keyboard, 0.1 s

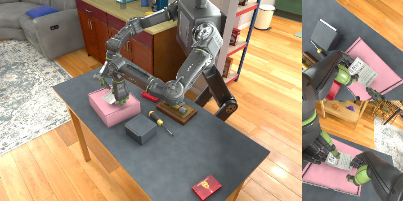R -225 763 1035, 30 95 -5, -86 25 -44, 30, tips 15 24 125, 21 69 125, 4 69 125, -12 70 122, -27 72 109. L -201 778 949, -31 75 59, -35 -66 66, 31, tips 15 -24 124, 22 -70 125, 4 -70 125, -12 -70 122, -27 -72 109. Base. Camera 898, -1 65 76, 100 1 0

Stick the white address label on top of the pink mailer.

L> f2 w2 x1
